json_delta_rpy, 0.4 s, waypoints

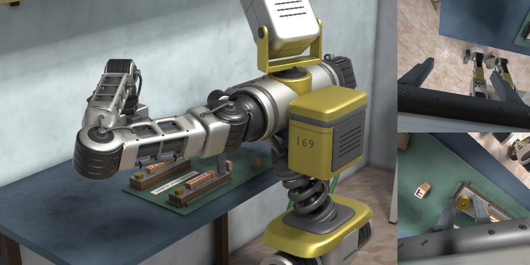R 394 -159 57, 0 0 -100, -75 66 0, 33. L 287 295 272, 0 0 -100, 0 -100 0, 110. Base. Camera -811 1214 895, 64 -68 -37, -74 -68 -3

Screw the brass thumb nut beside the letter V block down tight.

{"right": {"position": {"x": 0.0, "y": -0.1, "z": -0.6}, "rotation": {"roll": 0.0, "pitch": 0.0, "yaw": -0.2}, "grip": 0.00}, "left": {"position": {"x": 0.2, "y": 0.1, "z": -0.3}}, "base": {"forward": -0.6, "left": 0.0, "turn_left": 0.0}}
